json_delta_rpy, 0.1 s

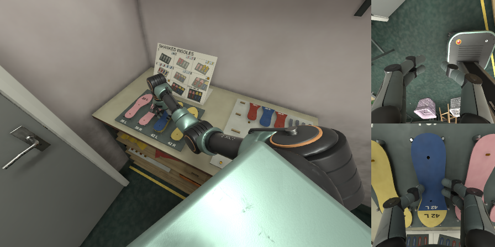R 616 -254 894, 0 -1 -100, 89 46 0, 34, tips 0 -26 145, 12 25 147, -12 25 147. L 207 291 774, -3 12 -99, -11 -99 -12, 30, tips 0 24 145, 12 -23 147, -12 -23 147. Base. Head -36 52. Camera 113 -44 1512, 50 -36 -79, -59 -81 0

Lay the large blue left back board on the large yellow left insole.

{"right": {"position": {"x": -0.6, "y": -0.9, "z": 0.0}, "grip": 0.15}}
